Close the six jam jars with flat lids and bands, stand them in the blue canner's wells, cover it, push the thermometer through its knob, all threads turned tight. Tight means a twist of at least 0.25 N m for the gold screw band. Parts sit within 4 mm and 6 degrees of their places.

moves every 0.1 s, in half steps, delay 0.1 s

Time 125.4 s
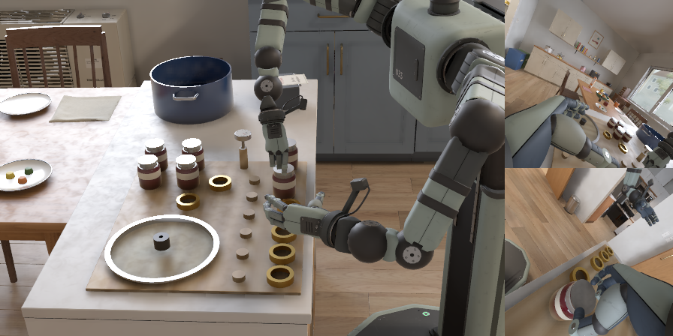C530 R506726647506600503508503400029t513511591i513569591m505537558r491535551e510625716 L510684545489514598599500511081t513510603i518411604m503411605r489410602e583635516

Rt500492507i500507508m500500503r500499503
Rt499492509i500506510m500500503r500499503
Rt499495506i500505506m500500503
Rr500500501
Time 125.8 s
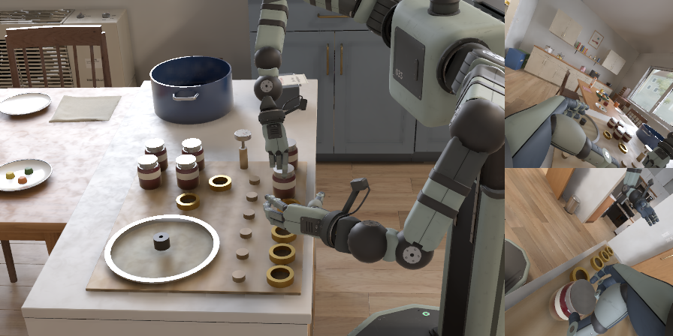C530 R506726647506600503508503400042t513502599i513577600m505537561r491534554e510625716 L510684545489514598599500511081t513510603i518411604m503411605r489410602e583635516

Rt500499501r500500501
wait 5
R501496502
R501492502
R503482501
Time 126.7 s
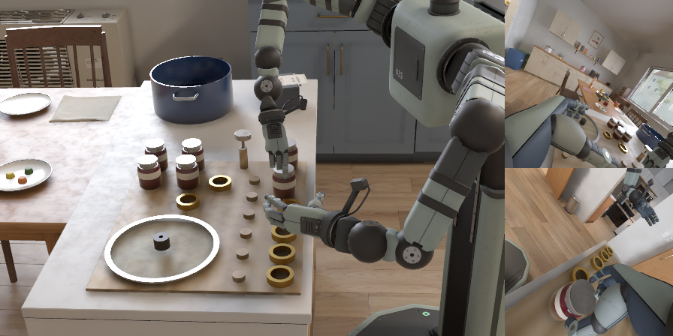C530 R506725647505600503508503400044t513501600i513578601m505536562r491534555e510624716 L510684545489514598599500511081t513510603i518411604m503411605r489410602e583635516

R504472502
R501464502
R501466502
R501474502
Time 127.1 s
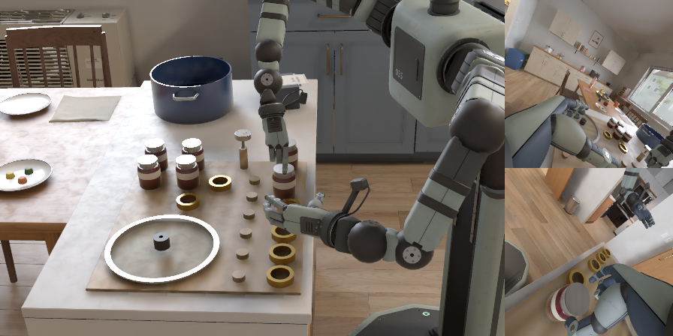C530 R506720647505600503508503400044t513501600i513578601m505536562r491534555e513620717 L510684545489514598599500511081t513510603i518411604m503411605r489410602e583635516

R501486502
hold
R501498502
hold
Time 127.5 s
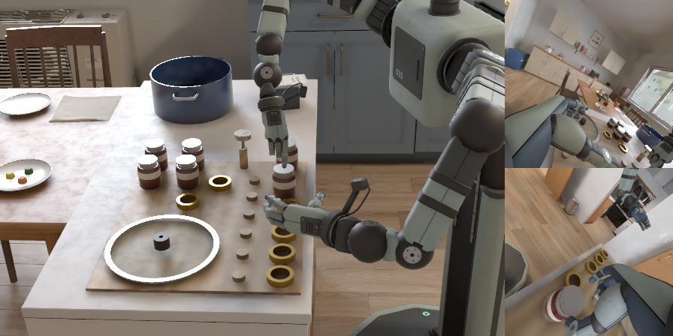C530 R506717647505600504508503400044t513501600i513578601m505536562r491534555e513619718 L510684545489514598599500511081t513510603i518411604m503411605r489410602e583635516

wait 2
Rt500498501i501502501m500500503
Rt500495503i503504503m499503519
Rt501493503i505506504m499521536
Rt501491502i505508502m500541537
